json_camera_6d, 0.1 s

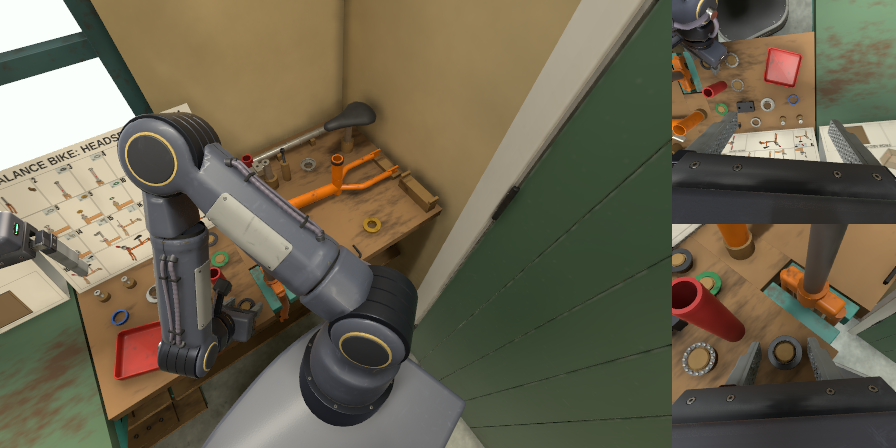R -207 185 730, 12 -8 99, 98 15 -10, 55. L -433 84 461, 0 55 83, -92 34 -22, 110. Base. Camera 1512, 0 -55 -83
{"right": {"position": [-0.207, 0.185, 0.730], "rotation": [0.142, -0.986, -0.092, 0.983, 0.151, -0.103], "gripper": 0.055}, "left": {"position": [-0.433, 0.084, 0.461], "rotation": [0.401, 0.764, -0.505, -0.916, 0.336, -0.218], "gripper": 0.110}, "base": [0.000, 0.000, 0.000]}

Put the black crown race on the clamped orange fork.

{"right": {"position": [-0.207, 0.185, 0.730], "rotation": [0.143, -0.986, -0.091, 0.983, 0.152, -0.102], "gripper": 0.029}, "left": {"position": [-0.433, 0.084, 0.461], "rotation": [0.401, 0.764, -0.506, -0.916, 0.336, -0.218], "gripper": 0.110}, "base": [0.000, 0.000, 0.000]}
